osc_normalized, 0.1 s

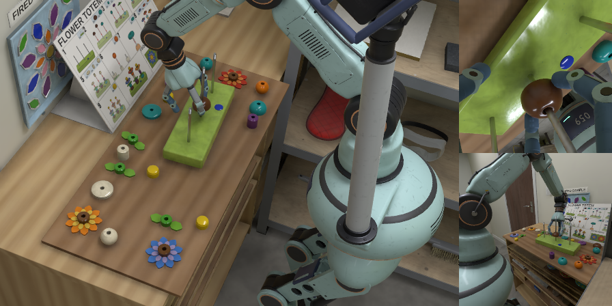R 425 0 98, -38 -16 -91, -83 -37 41, 69, tips 0 -63 145, 31 11 146, -29 11 145. Base. Camera -184 1170 1378, 26 -62 -74, -88 -47 8

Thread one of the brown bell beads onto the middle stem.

[0.000, 0.000, -0.069, 0.000, 0.000, 0.000, 0.24, 0.000, 0.000, 0.000, 0.000, 0.000, 0.000, 0.000, 0.000, 0.000, 0.000, 0.000, 0.000]
